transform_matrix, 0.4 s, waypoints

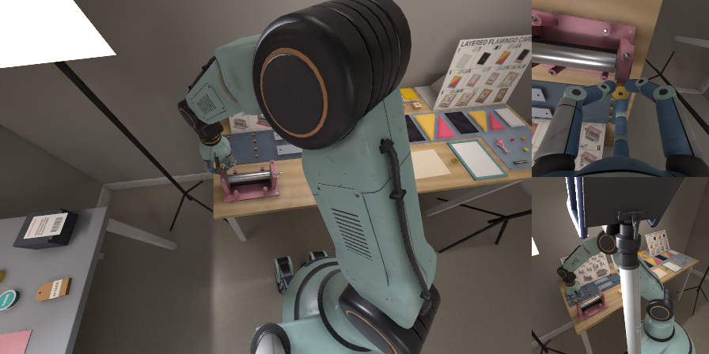R 401 306 134, 0 0 -100, 38 92 0, 17, tips 0 -15 146, 15 7 145, -14 10 146. Base. Camera 37 201 694, 47 -7 -88, -14 -99 0
matrix: -0.924 0.383 -0.003 0.401 0.383 0.924 0.002 0.306 0.003 0.001 -1.000 0.134; gripper: 0.017; thumb: 0.000 -0.015 0.146; index: 0.015 0.007 0.145; middle: -0.014 0.010 0.146
base: 0.000 0.000 0.000

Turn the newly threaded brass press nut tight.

matrix: -0.246 0.969 -0.006 0.403 0.969 0.246 0.007 0.306 0.008 -0.004 -1.000 0.134; gripper: 0.003; thumb: 0.000 0.004 0.135; index: -0.011 -0.003 0.129; middle: 0.011 -0.009 0.127
